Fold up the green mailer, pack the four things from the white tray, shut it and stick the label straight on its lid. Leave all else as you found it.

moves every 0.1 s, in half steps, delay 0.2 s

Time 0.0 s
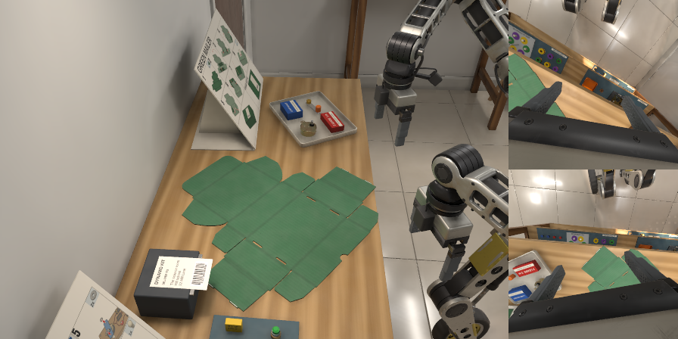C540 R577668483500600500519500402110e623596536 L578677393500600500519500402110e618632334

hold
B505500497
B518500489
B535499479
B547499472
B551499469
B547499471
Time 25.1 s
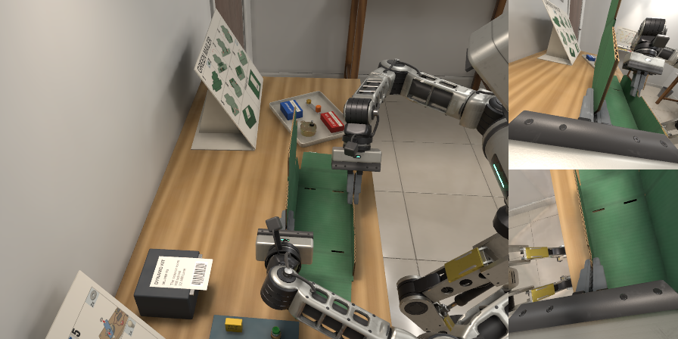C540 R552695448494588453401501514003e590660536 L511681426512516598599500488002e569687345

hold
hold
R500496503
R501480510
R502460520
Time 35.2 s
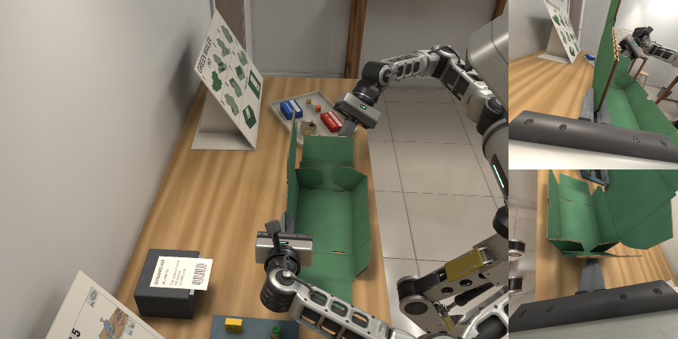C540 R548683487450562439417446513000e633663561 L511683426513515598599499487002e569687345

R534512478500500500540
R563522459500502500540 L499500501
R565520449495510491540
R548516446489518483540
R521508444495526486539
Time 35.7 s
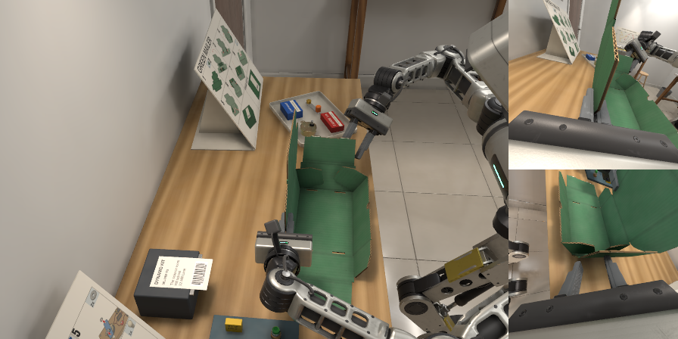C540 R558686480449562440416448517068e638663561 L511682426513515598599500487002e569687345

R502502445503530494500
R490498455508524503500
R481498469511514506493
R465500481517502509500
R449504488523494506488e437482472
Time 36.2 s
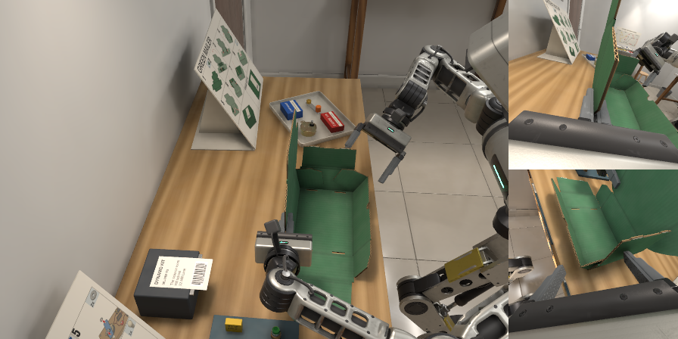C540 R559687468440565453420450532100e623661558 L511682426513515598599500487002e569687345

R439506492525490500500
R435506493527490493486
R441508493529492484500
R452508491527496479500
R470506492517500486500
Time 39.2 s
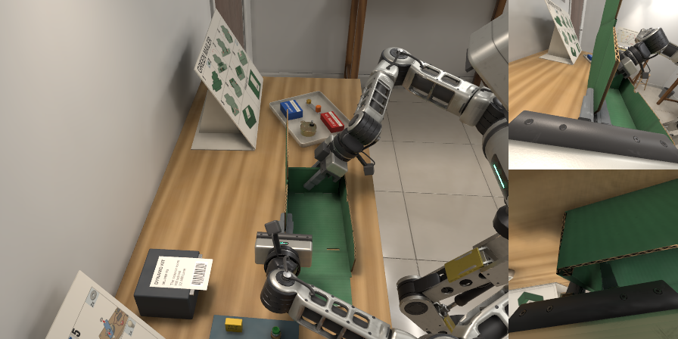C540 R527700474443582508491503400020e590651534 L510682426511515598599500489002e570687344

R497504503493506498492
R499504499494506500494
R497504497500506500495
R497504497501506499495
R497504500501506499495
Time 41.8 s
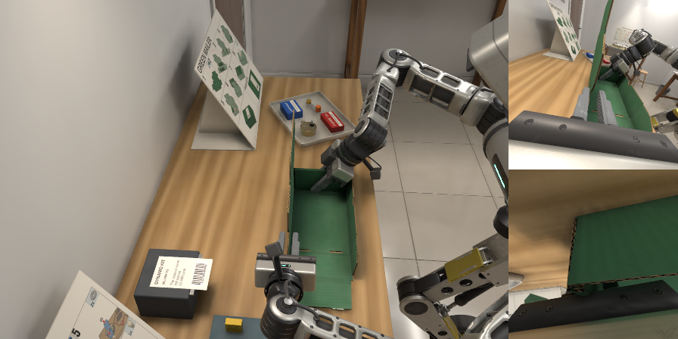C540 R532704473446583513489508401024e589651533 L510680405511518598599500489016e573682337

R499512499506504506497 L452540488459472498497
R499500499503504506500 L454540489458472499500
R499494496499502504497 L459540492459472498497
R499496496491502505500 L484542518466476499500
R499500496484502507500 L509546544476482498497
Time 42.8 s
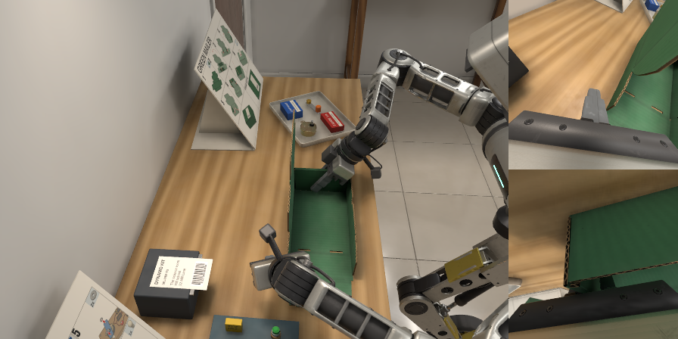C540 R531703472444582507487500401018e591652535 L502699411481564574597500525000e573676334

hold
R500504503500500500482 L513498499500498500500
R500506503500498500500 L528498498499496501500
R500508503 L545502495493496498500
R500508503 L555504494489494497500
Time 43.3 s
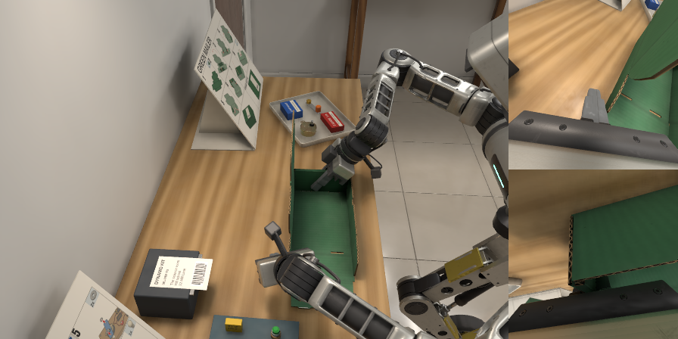C540 R531703472444582507488500401009e591652535 L505699411480565574596500526000e575676331

L559506501485486495500
L556508512483476494500
L549508528485472493500e503472492
Re500496500 L543508539486472491500e486474511
L530506549485472490500
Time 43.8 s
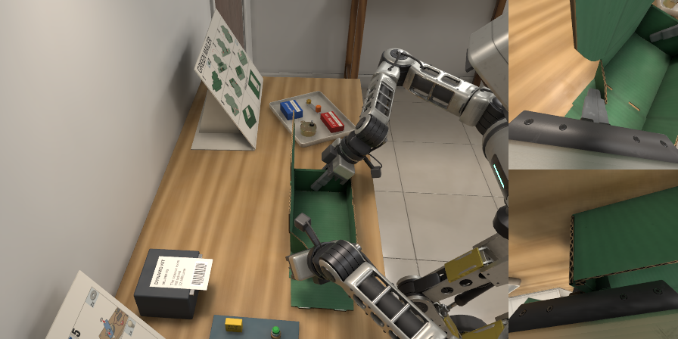C540 R531703472443582506489500401009e591653535 L519700413472574561591501541000e580671325

L517502556486472491500
L503502555490474493500
L492502549496478496500
L485502539499480499500
L484502529500484500500
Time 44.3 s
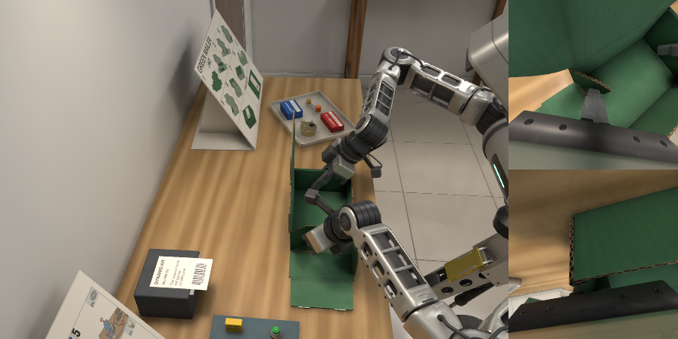C540 R532703473443582507488500401009e591651535 L523701426465582545579500562000e571668336

L485502520
L490502510
L503494489500508500500
L516486462500516500500
L530474433500516500500
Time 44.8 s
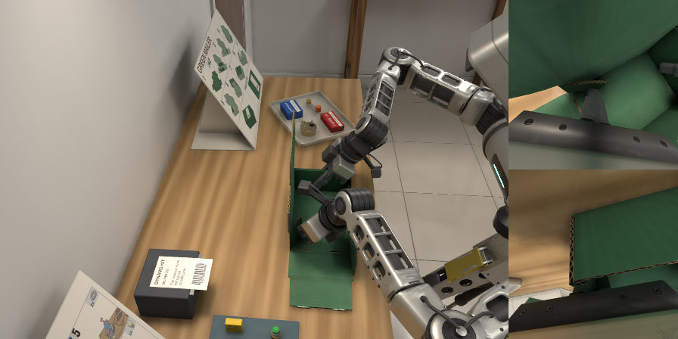C540 R532703473444582507488500401009e591651535 L520701430462582543575500567000e568667341

L540466414499514499500
L547464408
L554466409499504499500
L567474416499504499500
L581484428500506497500
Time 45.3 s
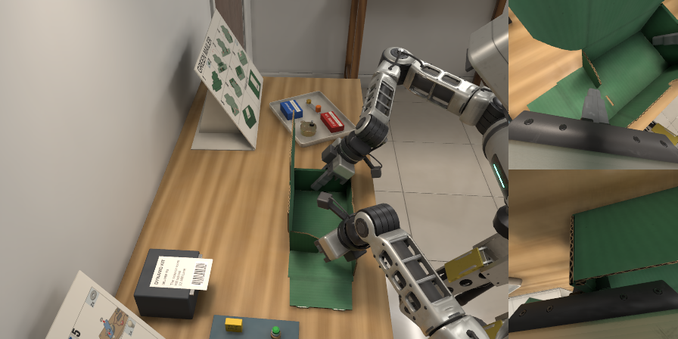C540 R532703473444582507488500401009e591651535 L532692408467582546582501558000e583665322

L594496459497506497500
L593510493496504496500
L556540527
L512564544497500497500e467508518
L485548536e463508525
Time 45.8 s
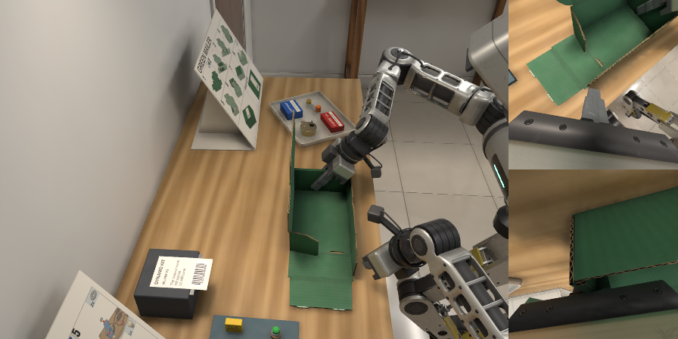C540 R532703473444582507488500401009e591651535 L552693401469584546583500555000e597665312

L474516516499500499500
L463500502497500497500
L453498503494502497500
L444498517493506496500
L446498530492512494500
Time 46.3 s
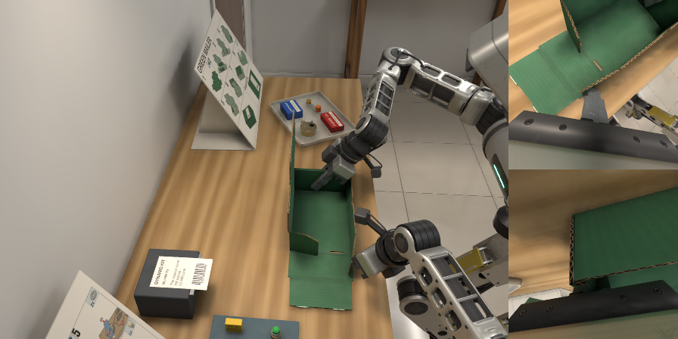C540 R531703473444582507487500401009e591651535 L545699406472586544584500554000e588666317

L455498540490518496500
L468498545492524497500
L483498549492526497500
L493500551492526497500
L506500550492524497500
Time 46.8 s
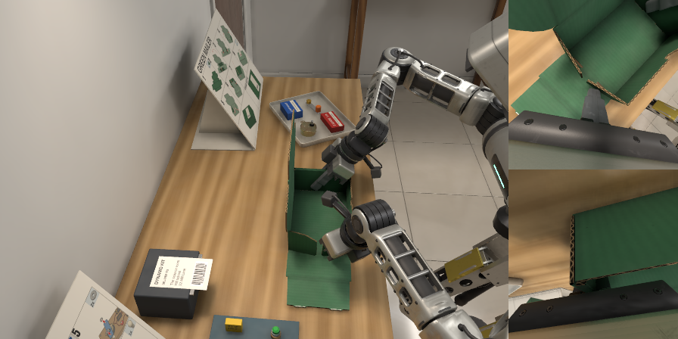C540 R531703473444582507487500401009e591651535 L535699416483590540592500539000e574665331

L515502544493522498500
L522502537494518500500
L523502530496514499500
L522502520497508500500
L517502512
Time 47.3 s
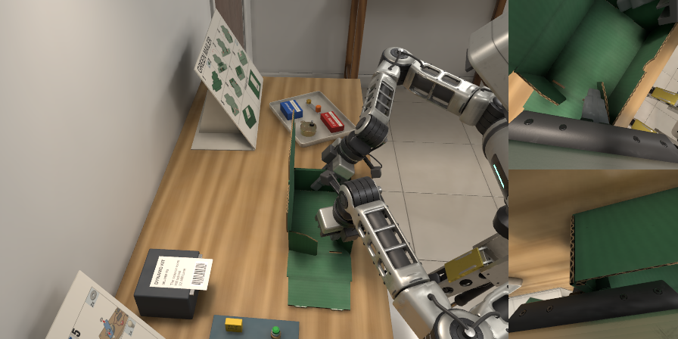C540 R531703473444582507488500401009e591651535 L539699427492593537598500521000e568664341

hold
L503500503
hold
L500500500
L496498493501498499500
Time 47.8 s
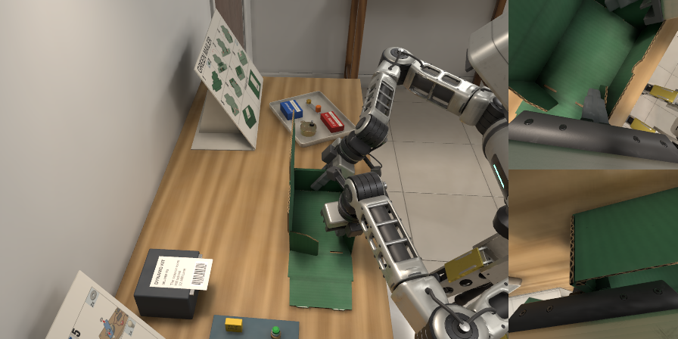C540 R531703473443582507488500401009e591651535 L541699429492593536598501520000e567664342

L477492459508484500500e523498461
L462484420515470505500e551500420
L477480398527466510500
L501478394536472515500
L516478393539474518500
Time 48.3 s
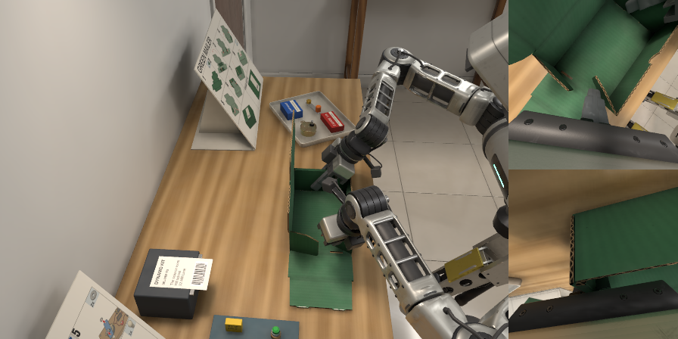C540 R531703473443582507489500401009e591651535 L536696415482588545593500536000e577665327

R499508501499500501500 L521480391539476518500
R500508503491500503500 L528486390535482516500
R500508503483502502500 L526496392529488516500
R500508503479502504500 L516524410521490513500
R500508503479500504500 L500552436513492507500
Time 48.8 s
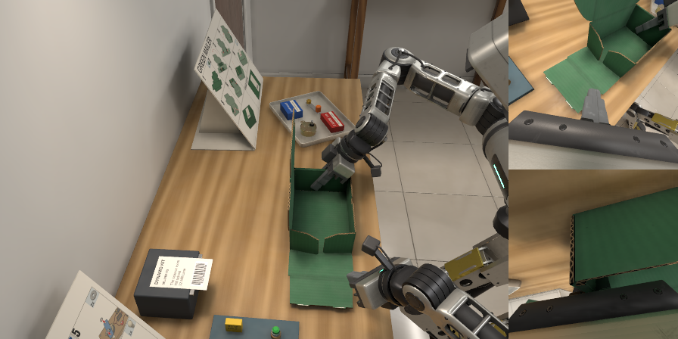C540 R531703473443582502488494401009e593653537 L543692386460564565585500553000e619664304

R500508503480500502500 L479544487506494503500
R500508503482500504500 L461520532501498501500
R500508503489500503500 L454504556
L455500554
R499508499508500500500 L471484539497496500500
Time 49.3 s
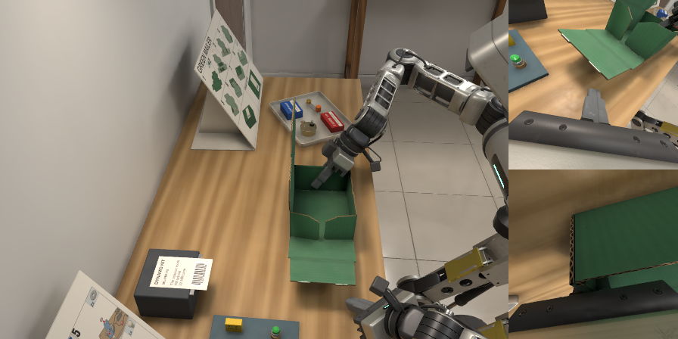C540 R532703474441580489488478403009e598656543 L537699385455559567583500556000e619665304

R499508499516500499500 L487466524496494499500
R499508499520500498500 L497454523494494497500
R499508499521500499500 L497450528494492497500
R499508499521500499500e483494486 L498452535492484494500e454492516
R499508499521500499500e477486470 L498456538490476490500
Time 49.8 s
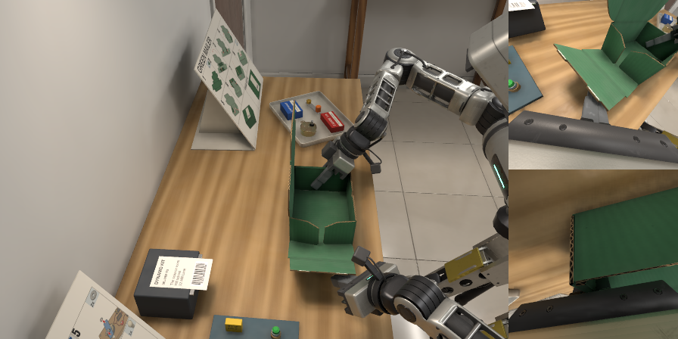C540 R532703473442582499488490401009e594654539 L533691393453562563580500560000e608667307

R499508499516500499500 L498460541486462486500
L498468538486452483500
L497480525490464490500
L498492510
hold
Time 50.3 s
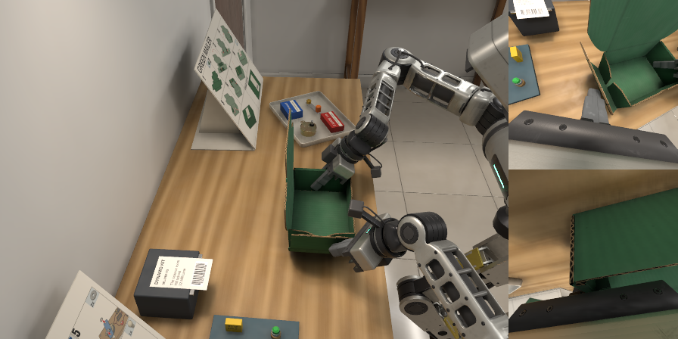C540 R531703473443582506488499401009e591651535 L533682402445572541560500580000e592663315

hold
L497492520496480490500
L492484538490458481500
L493480551489450480500
L498484547492452480500
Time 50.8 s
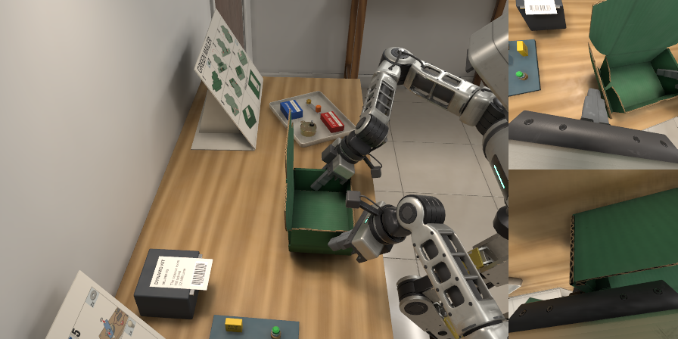C540 R531703473443582507488500401009e591651535 L532680405444576532549499587000e586661319

L501490538493458481500
L499494528496466484500
L494496520497480491500
L487498515500494497520
L483504517
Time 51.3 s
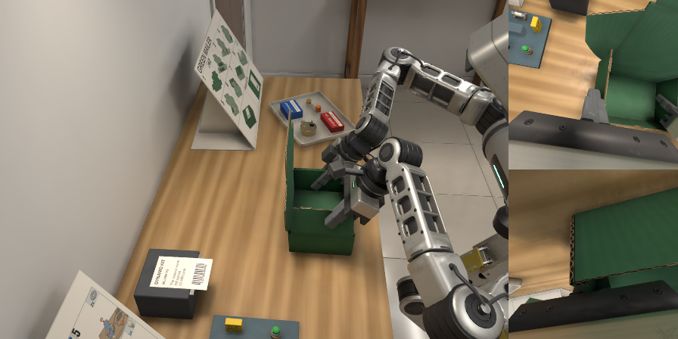C540 R531703473443582507488500401009e591651535 L531677415450587506513501599000e567651344

L483510517500500500526
L484518515500500500500
L487528515500500500519
L487540521501500499500
L490546527500500497497
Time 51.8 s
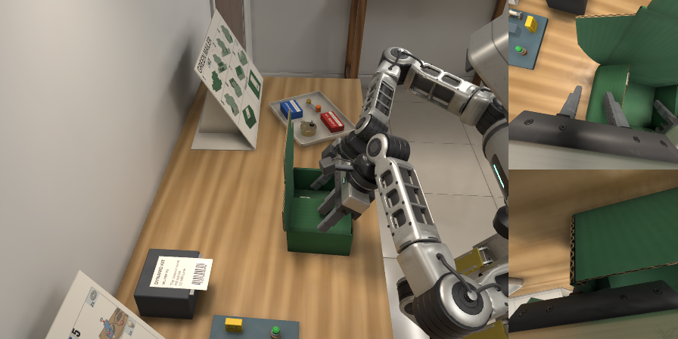C540 R531703473443582508487500401009e591651535 L528680419451587506512501599060e566652348

L488548520499500496500
L488548511500500497505
L489546505500500497500
L490544504500500497497
L490540504
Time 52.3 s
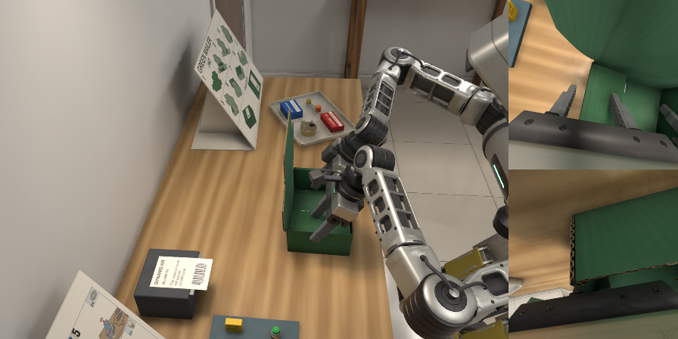C540 R531703473443582507487500401009e591651535 L525691423453588506513500599062e563658351

L492536500499500499489
L493532498
L494526494499500499488
L496516493
L497508491500500500491
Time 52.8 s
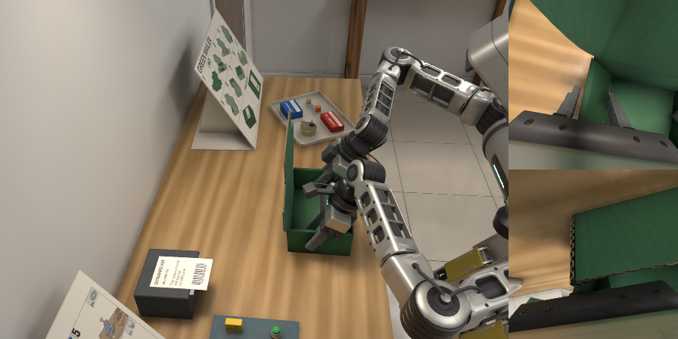C540 R531703473443582507487500401009e591651535 L523700424455589506513500599035e563662351

L497504491500500500500
L497502491497500500490
L495502489492498500494
L493502487484500501490
L493502490484500501490
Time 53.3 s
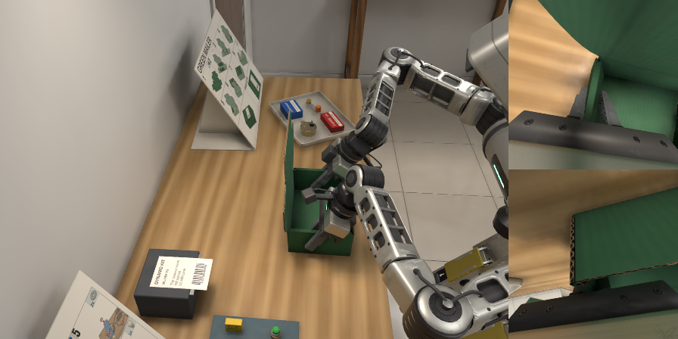C540 R531703473443582507487500401009e591651535 L523700422455589506513500599022e564662350

L495502489490498501490
L496504496501498499492
L497504497507498499492
L499504501506500500495
L499502501500498500495
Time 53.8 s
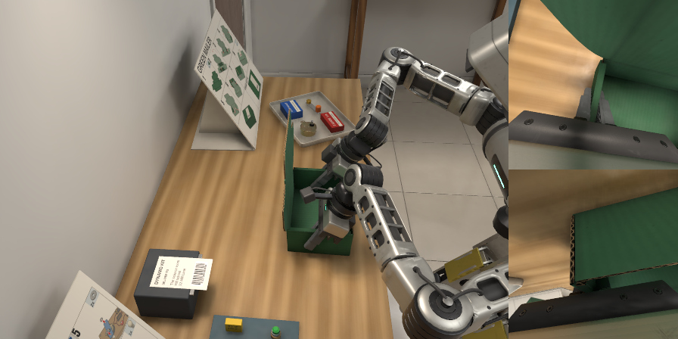C540 R531703473443582507487500401009e591651535 L523700421455589505513501599009e564662349

hold
hold
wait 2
R500508497500498500508 L497508497493500501508
L499514496486500503500
L497520494484500501500
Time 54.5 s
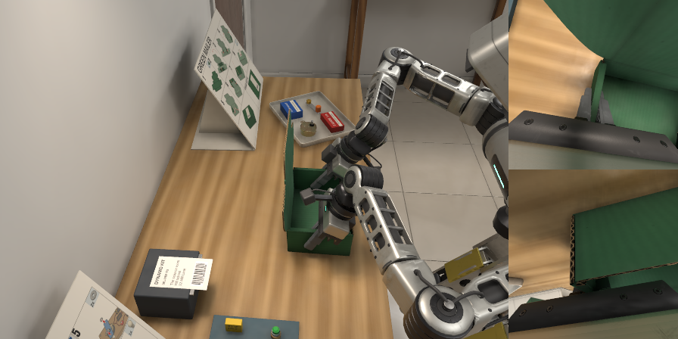C540 R531703473443582507487500401009e591651535 L523700421455589505513501599008e564662349

L499528496487500501508
L499536496
R501508499500498500515 L499542496493498498508
R500506500503500500500 L500546497
R500506503506502500500 L500544497
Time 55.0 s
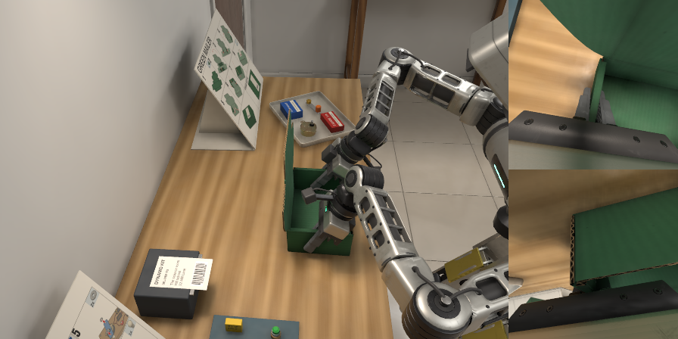C540 R531703473443582507487500401024e591651535 L522703421453588501514506599012e563663350

R499508504508502500500 L497542497
R499512504513500499500
R499522501510500499500 L496536499494500506500
R497532500 L496536499494500506512
R497534500
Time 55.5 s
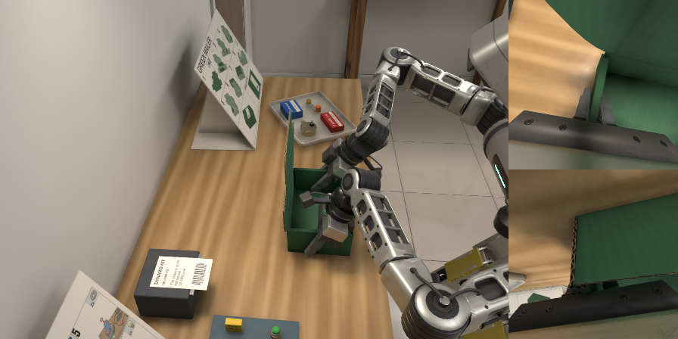C540 R532703474444582513487507401024e590651533 L523704420457590500514506599012e563663351

R497534500 L493536498493500507500
hold
L493532498
R496522501 L493520498e501500501
R496512501504500504508 L493504498497498508508e500490503
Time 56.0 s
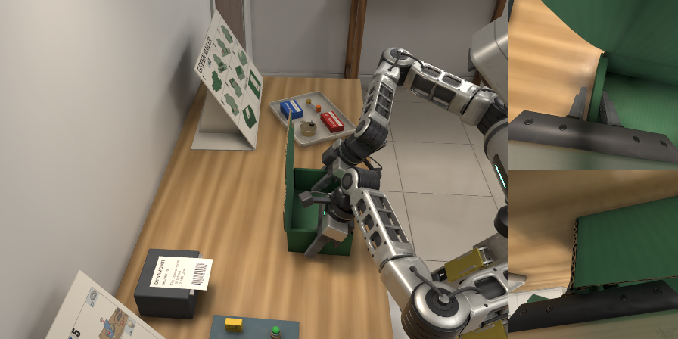C540 R532704474446583513487506401024e589651533 L523705420457590499514508599024e563663351

R494498500503500506500 L494490500
R494488500 L493480501
R494486500 L496482501
L499490501501500504500
L500498500501500501500
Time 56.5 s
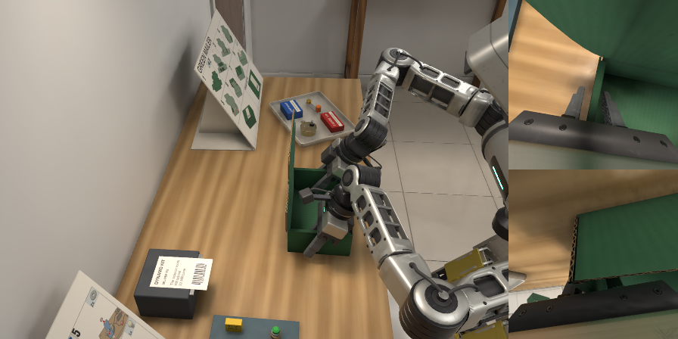C540 R531702474445583513487507401032e590650533 L522702420455589498513509599032e563661352

hold
hold
hold
R520472495 L516472502
R543442492 L531440501500502500500
R559416498 L535418496500508500500
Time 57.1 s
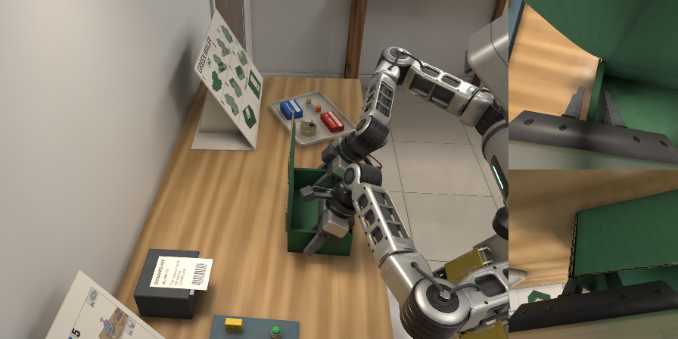C540 R532701473444582514487507401032e590649533 L523701420454589498513509599032e563660351

R565414510499504499500 L526422489501514499500
R554432536492518491500 L512442486503530500500
R541456563485532484500e546482539 L499464484503544500497
R527478588482540481500 L488476484504550499500
R518492602483540480500 L483478483504550499500
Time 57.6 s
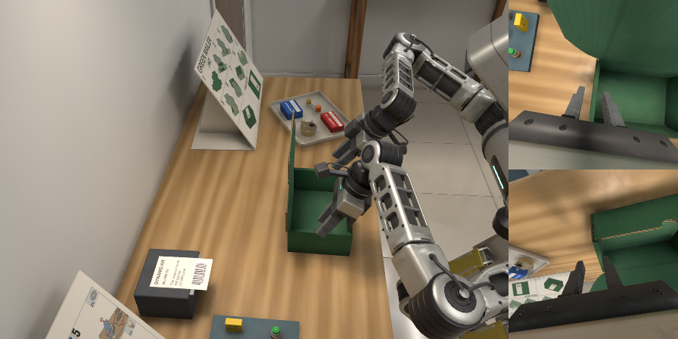C540 R546682478448584515479504402032e599640539 L529683418454589507530508595032e567653345

R509506613483538480500 L483480480504552499500
R501512619485536481500 L483478480504552499500
R495516622486534483500 L483478480503552500500
R492520621488532484500 L482478481503552500500
R491522620486532486500e539520523 L482478481506552500500
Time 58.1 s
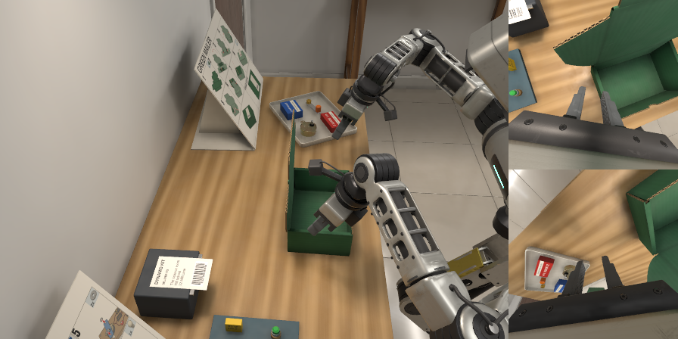C540 R549681506469594515447496416032e614647552 L525677413464588530570503572029e572656335

R491520620486532486500e529514516 L483478480506552500497
R491518620488532484500e518514510 L482480478503552500500
R492520619488532484500e504512504 L483480480503552500500
R491520617488532484500e493506498 L483478483503552500500
R491518614488532484500 L483480483503550500500
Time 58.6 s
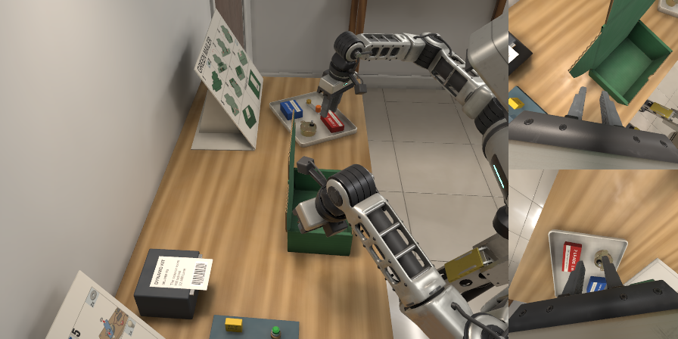C540 R547686535485598510426495433032e620651556 L521671408481587546593501536026e572658335

R491516597490528487500 L482482487506550500500
R491512575492520491500 L478486491504548499500
R495506541496512496500 L462488503501530501500
L449490516
L463494513499502501500
